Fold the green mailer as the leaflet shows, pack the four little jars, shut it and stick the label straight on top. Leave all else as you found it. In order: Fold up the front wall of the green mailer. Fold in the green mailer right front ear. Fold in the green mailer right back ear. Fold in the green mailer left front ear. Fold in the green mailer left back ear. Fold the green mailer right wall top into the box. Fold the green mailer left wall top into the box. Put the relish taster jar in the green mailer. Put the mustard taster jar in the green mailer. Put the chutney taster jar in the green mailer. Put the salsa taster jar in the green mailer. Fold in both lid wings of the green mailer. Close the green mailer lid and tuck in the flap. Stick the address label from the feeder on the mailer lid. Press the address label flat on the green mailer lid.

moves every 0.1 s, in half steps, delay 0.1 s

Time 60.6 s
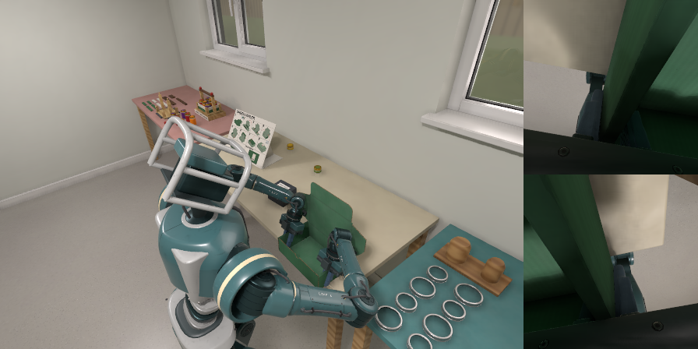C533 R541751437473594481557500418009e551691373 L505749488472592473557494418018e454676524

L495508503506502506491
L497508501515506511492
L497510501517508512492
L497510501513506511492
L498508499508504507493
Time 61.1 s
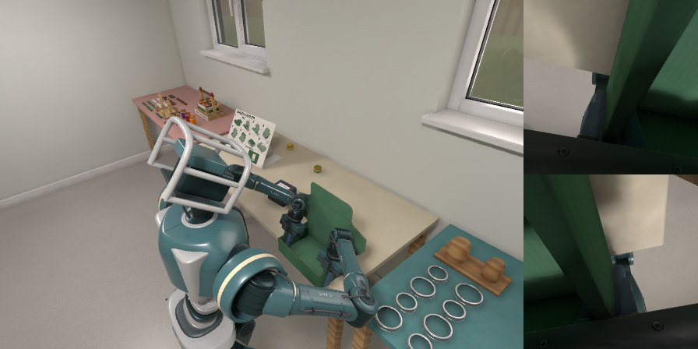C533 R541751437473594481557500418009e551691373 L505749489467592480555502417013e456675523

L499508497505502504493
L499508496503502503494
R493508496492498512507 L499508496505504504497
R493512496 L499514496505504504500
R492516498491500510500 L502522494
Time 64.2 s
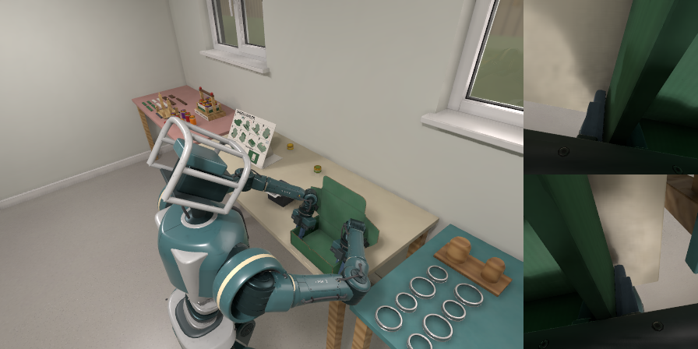C533 R555751447471594480557500418015e550687387 L519751499471594480557500418018e465676516

L494514500
R499516497 L494516500
hold
hold
hold
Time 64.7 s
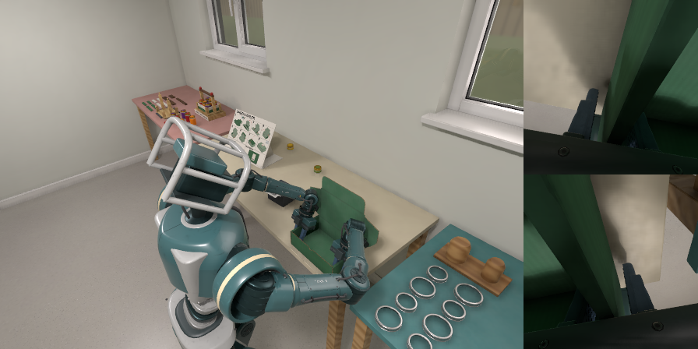C533 R555751447471593480557500418030e549687388 L519751499470594481557501418030e466676515

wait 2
R494464492494500506509 L490466497494500506508
R491416489494500506514 L485418495494500506514
R488386486499502504500e530446472 L483392495e479442533
R489390476500502500500e535430463 L480406496499498502508
R510406461504502495500e534424444 L485444508500498500500
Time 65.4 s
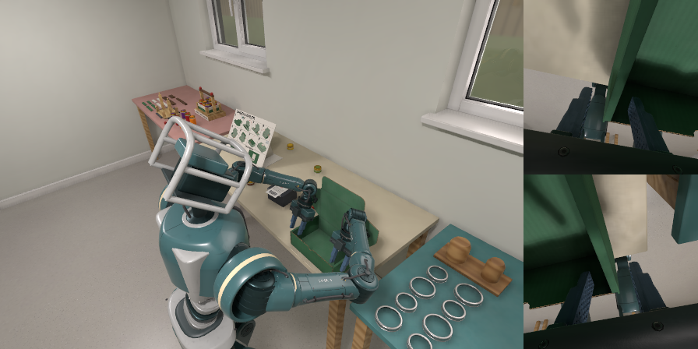C533 R553734444470593479557500418044e553681384 L517735497469593479557500418047e463670520

R531416447508504488500e531428428 L488476526501496498512
R541418435512506483500e522440409 L484494564507492492500
R544414432512506481500 L477500600513488485516
R547412431512506481500 L471502621514486483500
R549412431512506481500 L470502623514486483512
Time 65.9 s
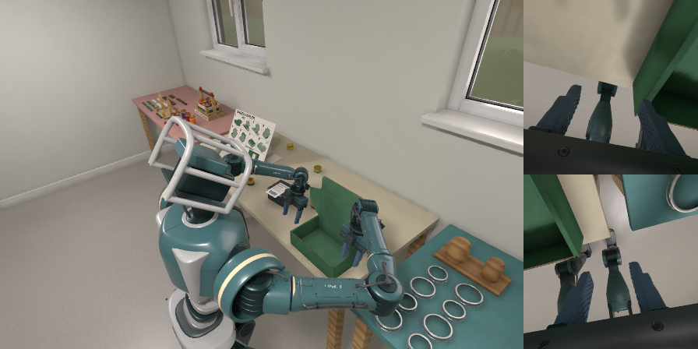C533 R562711430483598488554499416044e560664364 L512730513477596483563501422072e454664527

R549412431513506479500 L472502623514486481500
R545416437512504481500 L472502623516486482500
R528448458508502488500 L470502623516486482500
R511482485 L472502615516488484500
L483502574509492490500
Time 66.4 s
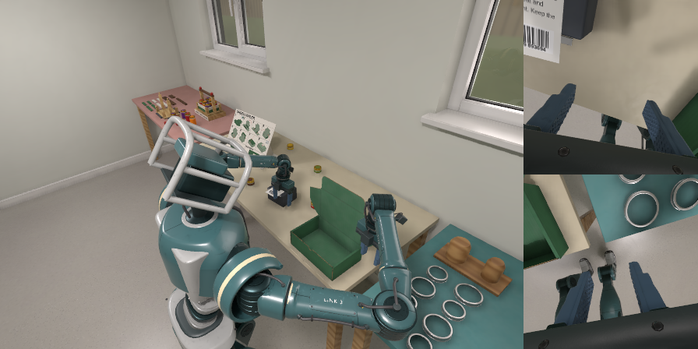C533 R572692415497600499550500414044e558655345 L504730545494600494572500431080e437662533

hold
L500500500
hold
hold
hold
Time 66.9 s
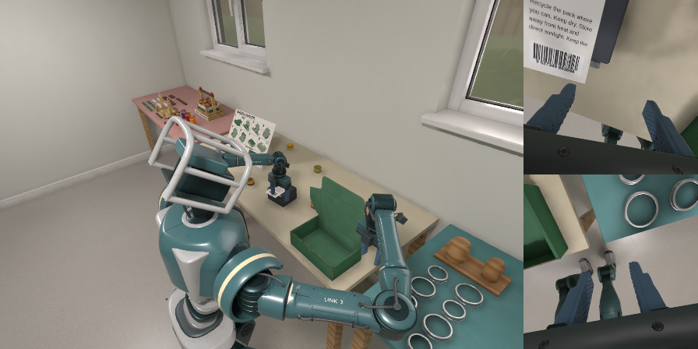C533 R572692415497600498550500414044e558655345 L502730551497600497574500432080e433662534

R498502499
L501498498
hold
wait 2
B500501499
B501504497
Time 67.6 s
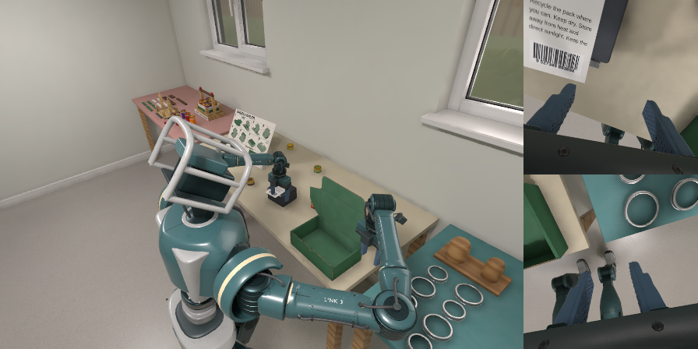C533 R572692415497600498550500414044e558656345 L502730551497600497574500432080e433662534

B503508493
R499500502 B505513489
B506517485
B508521482
B509524479
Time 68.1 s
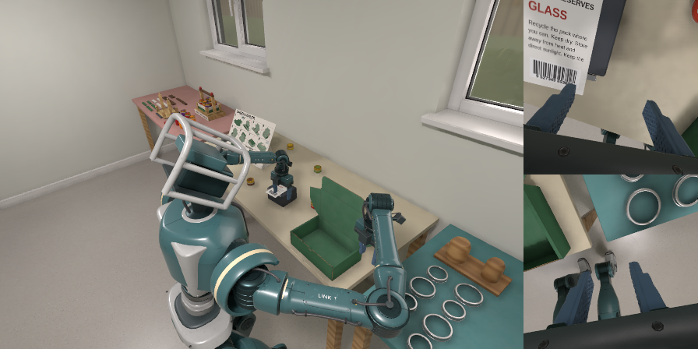C533 R570692416497600498547500412044e555656346 L506730554497600497571500430080e436662539

B511528476
B512531473
B513534470
B513535469
B514537468
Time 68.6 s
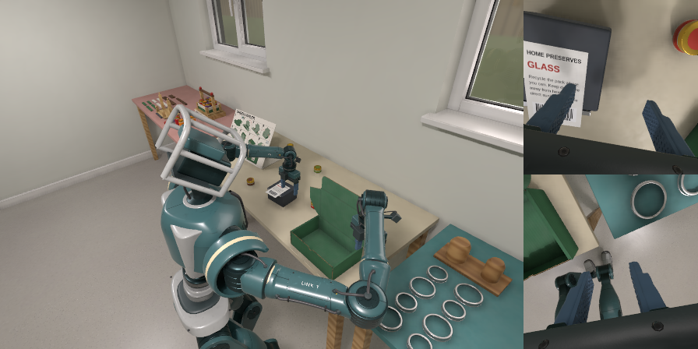C533 R567692420497600499539500408044e546656352 L516730564497600497564500423080e445662555

B515538467
B515539465
B515539465
B515539466
B515538467
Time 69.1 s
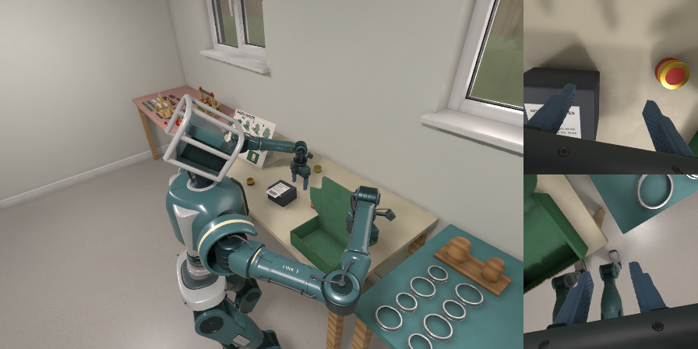C533 R564692426497600499527500404044e534656360 L531730574496600498554500416080e459662574

B514536468
B513535469
B512533471
B511530474
B510526477
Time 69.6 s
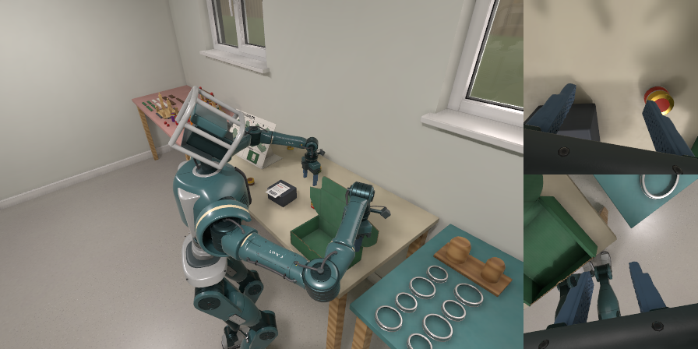C533 R561692431497600499516500401044e524656369 L546730582496600498544500410080e474662590

B509523480
B507520483
B506516486
B504511490
B502507494
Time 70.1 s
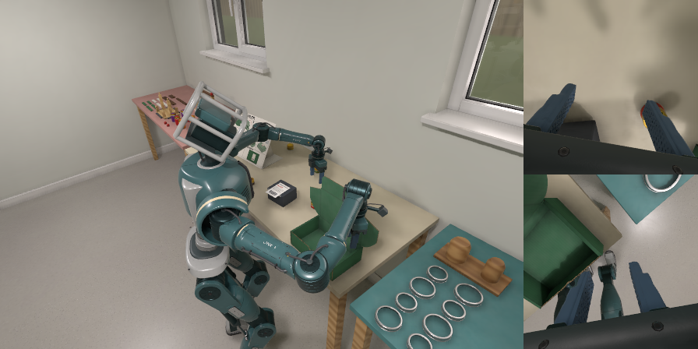C533 R560692434497600499509500400044e519656376 L554730586496600498538500408080e484662600

hold
hold
hold
hold
hold
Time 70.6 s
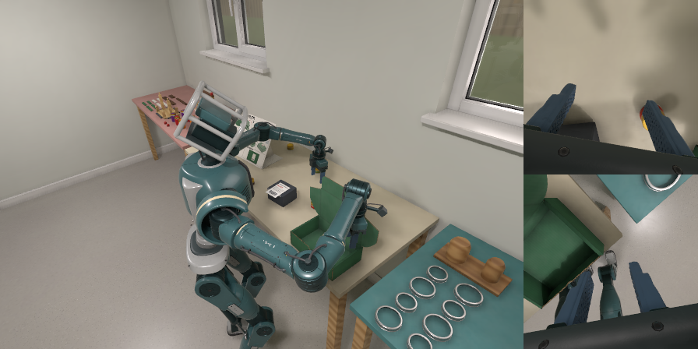C533 R560692434497600500509500400044e518656376 L555730587496600498538500407080e485662601

L501502509501498498500
L511508552505492489500
L521514601513486479500
L524518629517482472500
L526518632518480470500
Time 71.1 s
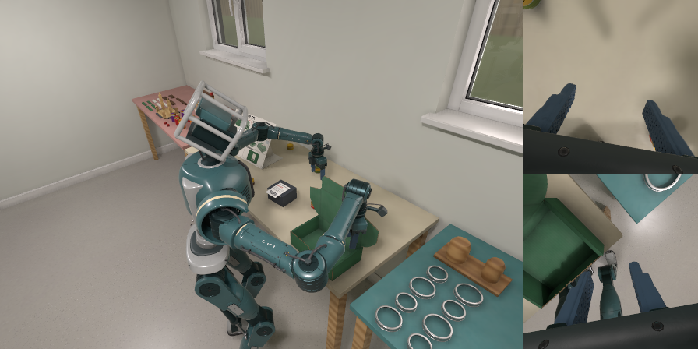C533 R560692434497600500509500400044e518656376 L558732600506600504544501410080e483662603

L526518630518480470500
L526518630518480470500
L526520630518480470500
L524518623515482471500
L515512578510490482500
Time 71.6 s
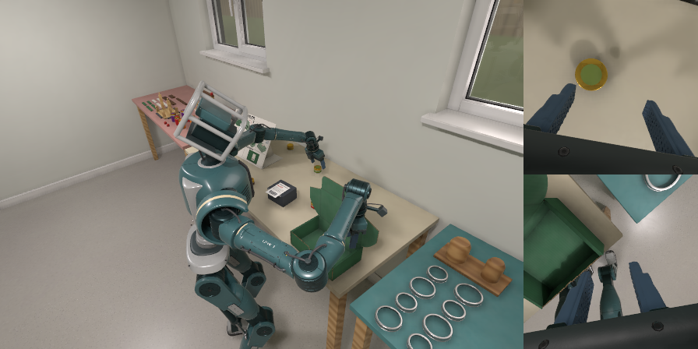C533 R560692434497600500509500400044e518656376 L564737634529593522560501420080e478666605

L506504529504496493500
hold
hold
hold
hold
L501528504
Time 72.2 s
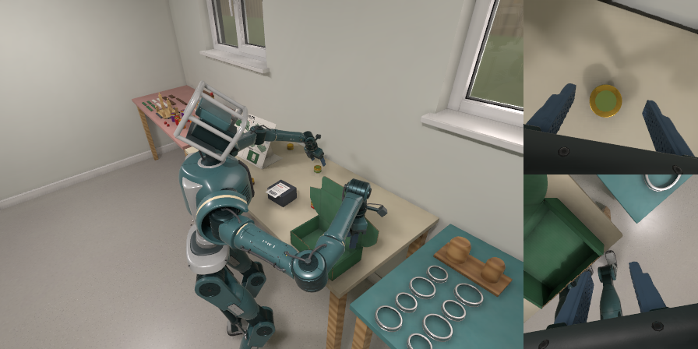C533 R560692434497600500509500400044e518656376 L565737641533591526562500422080e479668604

L502556507500500500488
L501574504
L499566502
L498542499
L500516500
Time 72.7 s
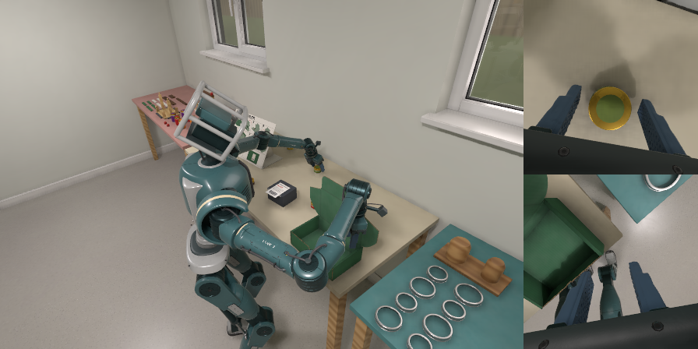C533 R560692434497600500509500400044e518656376 L566751642533591526562500422068e484676599

hold
L500498500500500500472
hold
hold
hold
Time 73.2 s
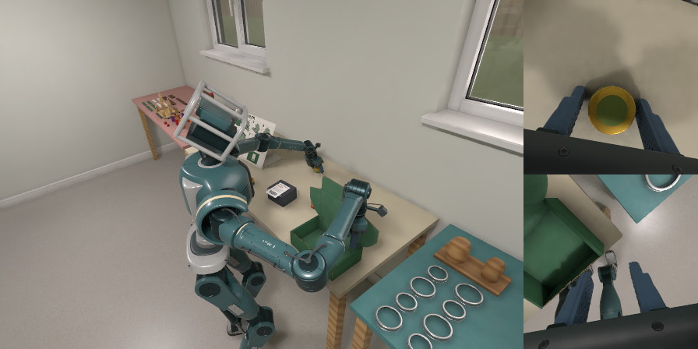C533 R560692434497600500509500400044e518656376 L566752642533591526562500422055e484676599

hold
hold
L500500500500500500491
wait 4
L499458496500498500500
L495422488499498497500
L483424467493494496500
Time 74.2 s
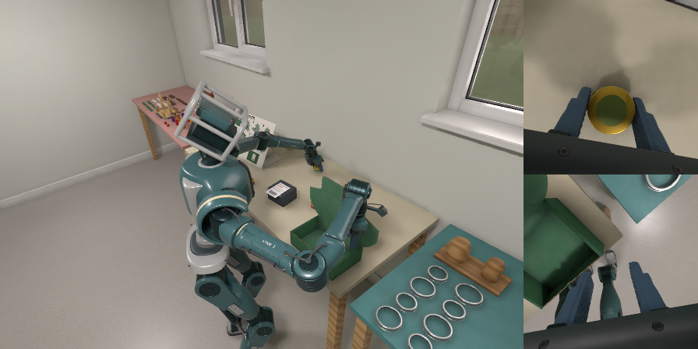C533 R560692435496600500509500400044e518656376 L566747642533591527563500422047e483674600

L470454440485490493500
L459472412483488493500
L446474393485490493500
L440476383489492495500
L441476381491494495500e448480519
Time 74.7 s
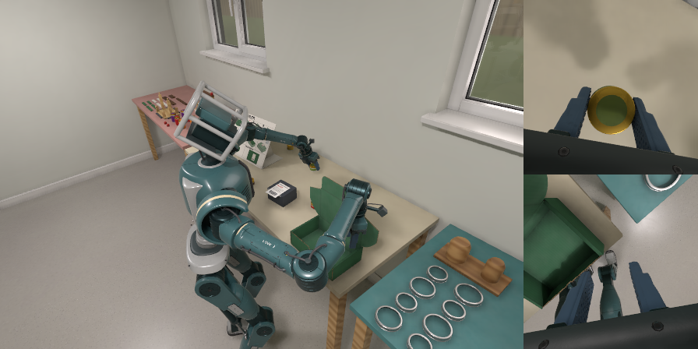C533 R560692434496600500509500400044e518656377 L554735618537591519569487429047e462664612

L443478380491496495500e458482514
L445478380492496498500e472488508
L448480379494498498500
L451480376
L453482374498502499500
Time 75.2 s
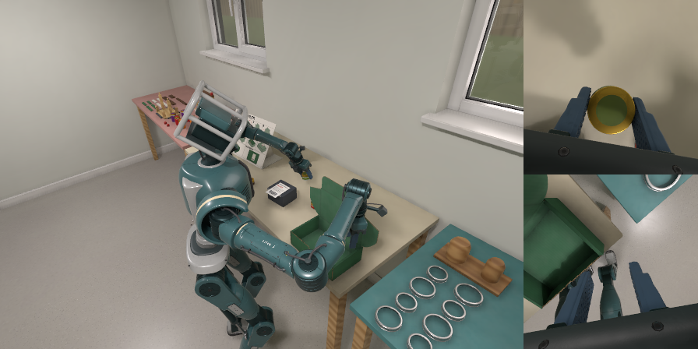C533 R560692434496600500509500400044e518655377 L541730590539591516571481432047e456661614

L456482373498504499500
L458484372500506500500
L463486371500506500500e569514475
L469486371502508501500e590514461
L476488371504510501500e605516445
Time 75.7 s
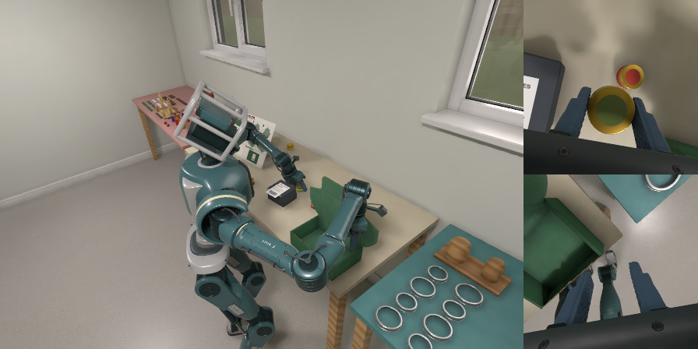C533 R560692434496600500509500400044e518656377 L530726557540590514568481429047e466664611

L485490367506512502500
L492492365506514502500
L504494367508516502500
L518496369508518502500
L537500375509522505500
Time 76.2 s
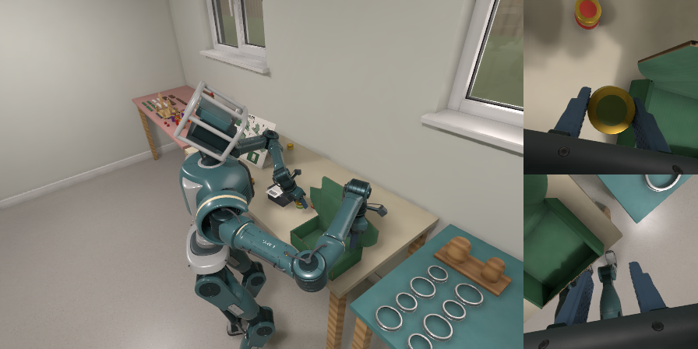C533 R560692434497600500509500400044e518656377 L529724523540590515559487420047e495669591

L552504380511526505500
L570510392513528506500
L577512407513528506500
L555508444510520503500
L523502480
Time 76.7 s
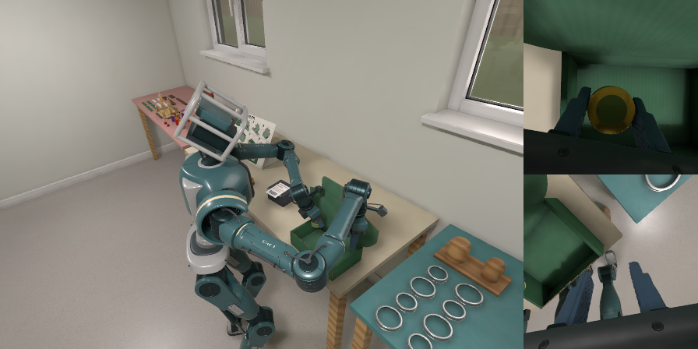C533 R560692434497600500509500400044e518656377 L545726495539591517540500408047e512669561

hold
L501500504498500499500
L502508501
L501542498
L499580497
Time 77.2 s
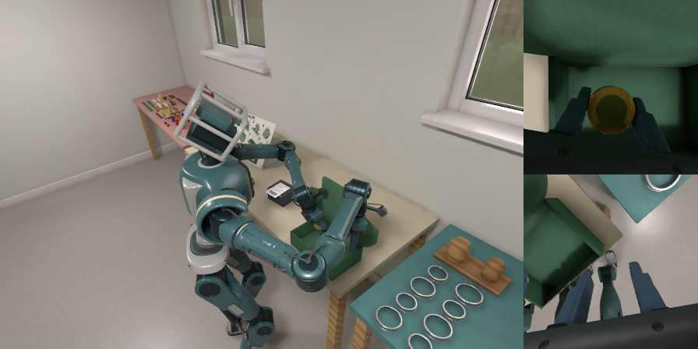C533 R560692434497600500509500400044e518656377 L546727494539591516538500408047e513669558

L498600499
L500596500
L500566500
L501532498
L500514500
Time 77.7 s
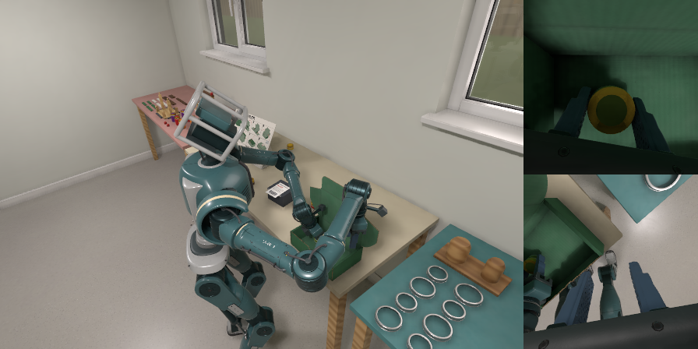C533 R560692434496600500509500400044e518656377 L546749494539591516538500408047e511679555

L500514500500500500515
hold
hold
hold
hold
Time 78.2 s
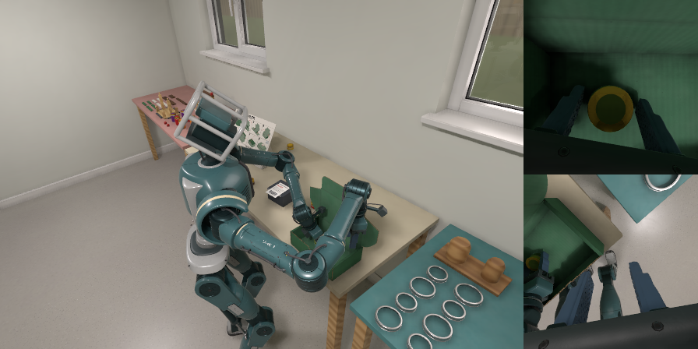C533 R560692434497600500509500400044e518656377 L546751494539591516538500408062e511681555

hold
L500450500
L499400502e510456516
L498382506
L493400515499500502500
L483428541496500505500
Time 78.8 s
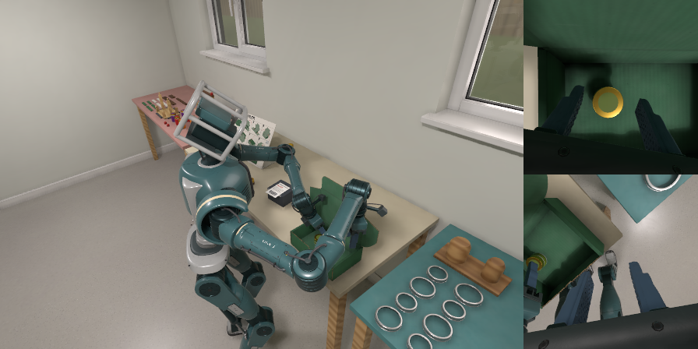C533 R560692434497600500509500400044e518655376 L546732495539591516538499408062e512673558

L468452570495500509504
L457468598493500510500
L451472608493500510508
L448472614492500512500
L448472614492500512507
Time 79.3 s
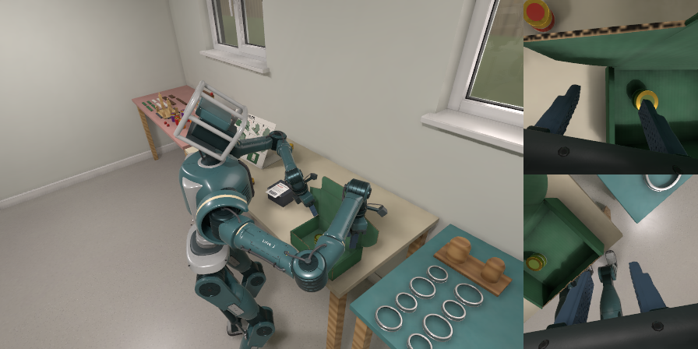C533 R560692435496600500509500400044e518655376 L536721516533594510538497408070e504665580

L455468616493500510500
L468462616496500507503
L496452614503500499500
L524444612510500488500
L539440615516498482500
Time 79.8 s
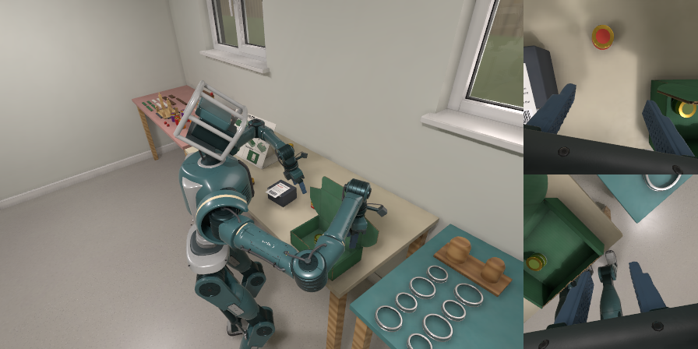C533 R560692435497600500509500400044e518655376 L528710545529595507538495408080e479659606

L539446609519498481500
L524466570
L511488526
hold
hold
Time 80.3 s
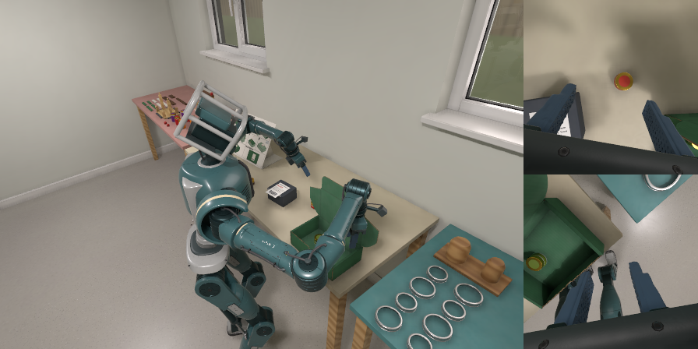C533 R560692434497600500509500400044e518655376 L535701563539591516538500408080e466655612

hold
hold
R500504500 L500504500
R500514500e500514500 L500514500501500498500e500512500
R500528500e500530500 L500528500e500528500
R500542500e500542500 L500542500e500542500
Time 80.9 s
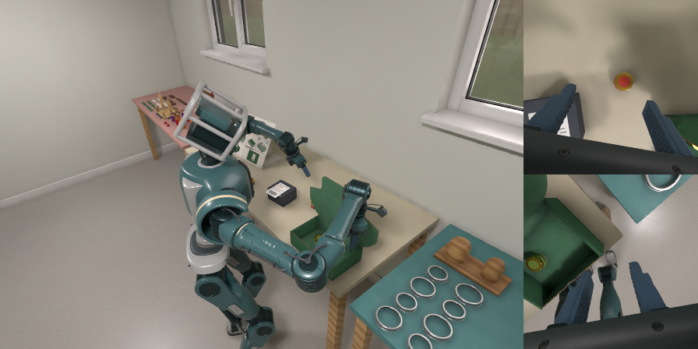C533 R560693435497600500509500400044e518656376 L535702563539591516538500408080e466656612

R500552500e500548500 L500552500e500548500
R500556500e498550499 L500554500e502550501
R500552500e500550500 L500550500e500548500
R500548500e500548500 L500546500e500546500
R500546500e500546500 L500546500e500546500
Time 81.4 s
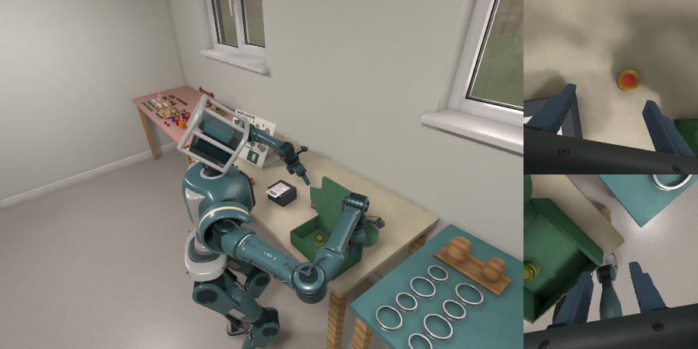C533 R560706435497600500509500400044e518669376 L535715563539591516538500408080e466668612

R500544500e500546500 L500546500e502546501
R500546500e500546500 L500546500e502548501
R500546500e500548500 L500546500e502548501
R500540500e500544500 L500540500e502546501
R500526500e502536501 L500528500e503536499
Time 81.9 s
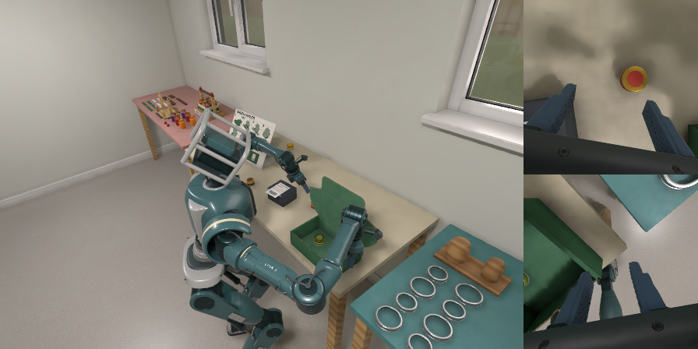C533 R560719435497600500509500400044e518681376 L535728563539591516538500408080e466680612

R500512500
hold
hold
R500502500
hold
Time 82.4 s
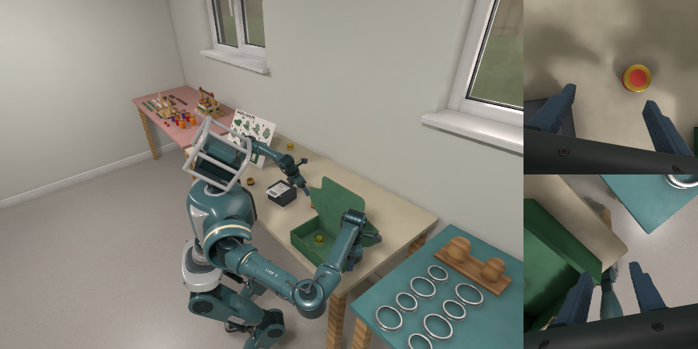C533 R560722434497600500509500400044e518685377 L535731563540590516538500408080e466685612

hold
B502504497
B505512493
B509521488
B512527484
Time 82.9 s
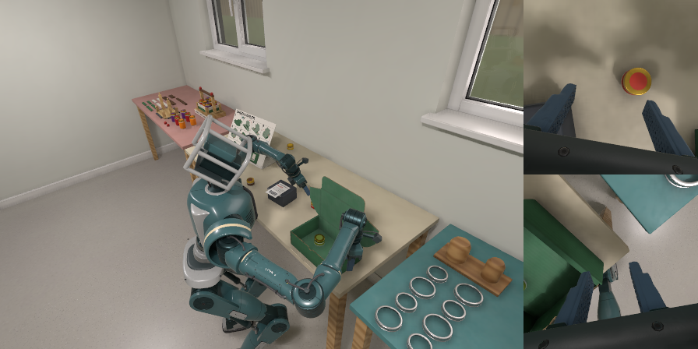C533 R560722436497600500507500400044e517686378 L536731565540590516537500407080e468685614

B513530482
B513530482
B512527484
B510522487
B506514492
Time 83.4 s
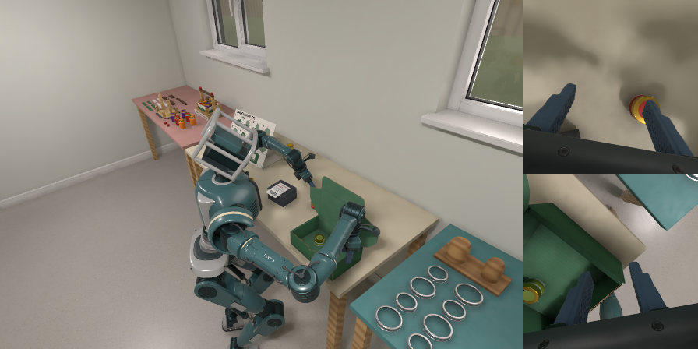C533 R562722444497600500501500400044e515686389 L546731575540591513531500405080e480685627

hold
hold
hold
hold
hold
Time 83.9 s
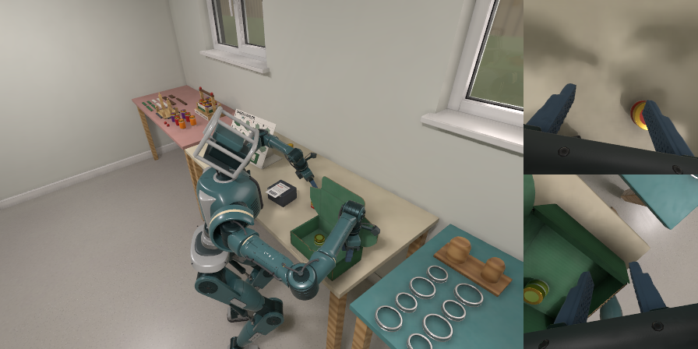C533 R562722445496600500500500400044e515686391 L547731576541590513530500405080e483685630

hold
L495502551503486499500
L489504603506474495500
L484506631506468495500
L485504629508466496500
L485504627508466496500
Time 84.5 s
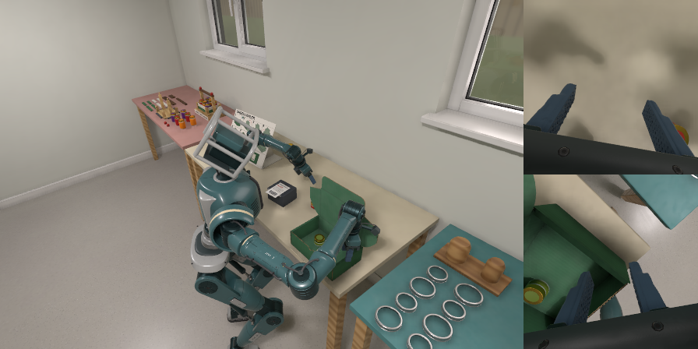C533 R562722446497600500500500400044e515686391 L545732593540589521544501410080e471685634

L483506627508466496500
L483506627508466496500
L483506627508468496500
L485504627508468494500
L485504627508466494500
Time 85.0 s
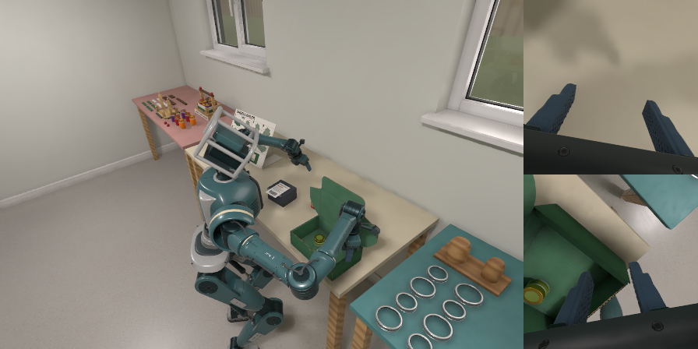C533 R562722445496600500500500400044e515686391 L541733626534586538569505428080e455686637

L486504626508466496500
L486504626508468496500
L484506625508468496500
L484506625508468494500
L486504626508468494500
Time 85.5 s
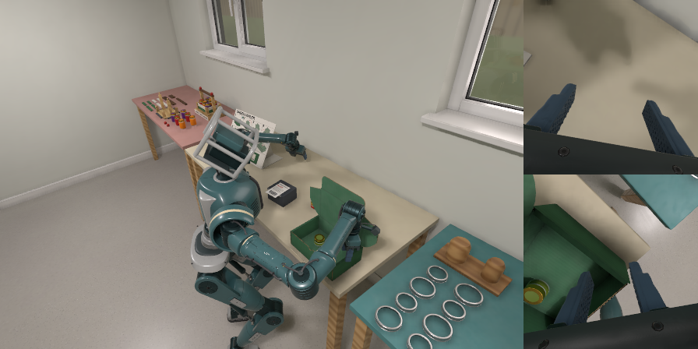C533 R562722445497600500500500400044e515686391 L537734659524582552587505452080e450685637

L486504624506468495500
L486504624506466495500
L487506622508466496500
L487506622508468494500
L488504618508470496500e561502492
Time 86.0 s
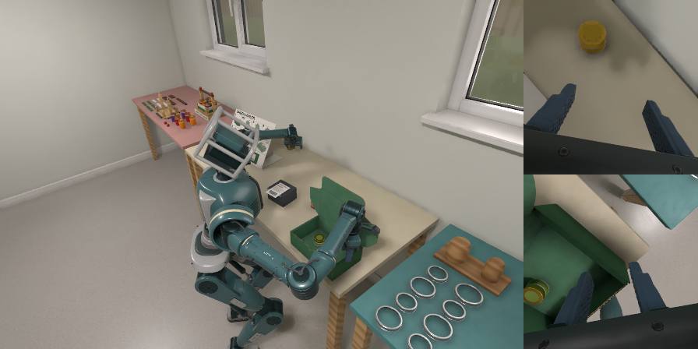C533 R562722445497600500500500400044e515686391 L532736692509578562598503481080e456687637

L489504601508474496500e566500489
L495500584506478495500e572500485
L494504573505480497500e581510477
L497500549505488497500
L500502519503496499500
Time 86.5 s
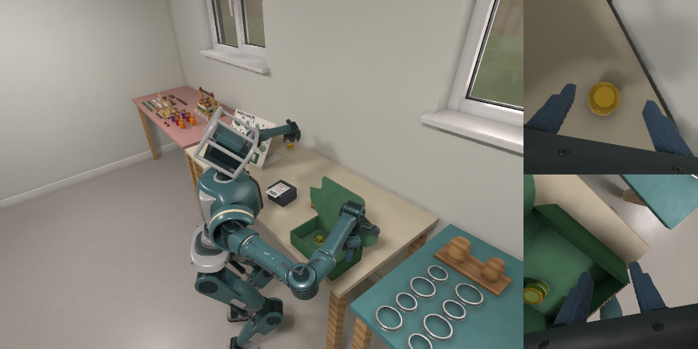C533 R562722445497600500500500400044e515686391 L529737718497575566600501504080e474688633

hold
hold
L504500499
hold
L500508500
